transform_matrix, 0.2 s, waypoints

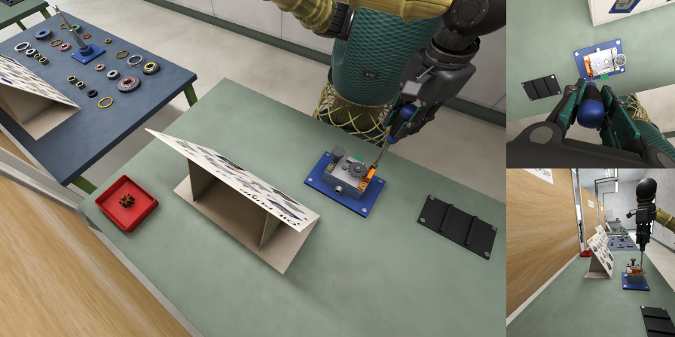R 688 87 273, 0 1 -100, -68 -74 -1, 27. Base. Camera 1121 -18 674, -44 -29 -85, -43 90 -8
matrix: 0.736 -0.677 0.004 0.688 -0.677 -0.736 0.006 0.087 -0.001 -0.008 -1.000 0.273; gripper: 0.027
base: 0.000 0.000 0.000

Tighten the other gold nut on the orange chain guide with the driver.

matrix: 0.365 -0.931 0.003 0.689 -0.931 -0.365 -0.004 0.086 0.005 -0.001 -1.000 0.272; gripper: 0.000
